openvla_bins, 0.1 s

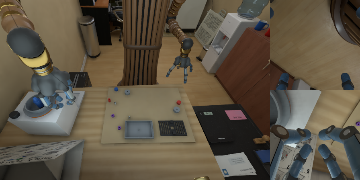R -324 48 577, -5 65 76, 93 30 -20, 29, tips 0 -25 178, 24 0 178, 0 24 178, -24 0 178. L 395 -151 1121, 7 64 76, -97 21 -9, 195, tips 0 110 179, 110 0 179, 0 -110 179, -110 0 179. Base. Camera 1492, 4 -65 -76

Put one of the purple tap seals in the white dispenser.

144 131 138 128 130 130 41 128 128 128 128 128 128 128 128 128 128 128 128 128 128 128 128 128 128 255 128 128 128 128 128 128 128 128 128 128 128 128 128 128 128
